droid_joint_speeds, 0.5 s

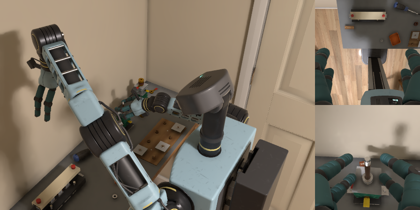R joints 4 44 -8 105 28 -41 109, 602 -348 114, 86 5 -50, 6 -100 0, 41, tips 19 -30 131, 19 27 131, -19 27 131, -19 -27 131. L joints 144 2 -138 39 -26 111 -65, 506 119 514, 0 0 -100, 0 -100 0, 112, tips 19 66 131, 19 -66 131, -19 -66 131, -19 66 131. Torso joints 705. Base. Camera -214 786 1302, 38 -67 -64, -86 -51 3

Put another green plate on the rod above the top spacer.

[-0.55, 0.10, 0.34, 0.63, -0.09, -0.29, 0.24, 0.51, 0.000, 0.000, 0.000, 0.000, 0.002, 0.001, 0.000, 0.000, 0.000, 0.000, -0.002, 0.000, 0.00, 0.01, 0.00, 0.02, 0.00, -0.01, 0.00, 0.00, 0.000, 0.000, 0.000, 0.000, 0.000, 0.000, 0.000, 0.000, 0.000, 0.000, 0.000, 0.000, 0.003, 0.000, 0.000, 0.000]
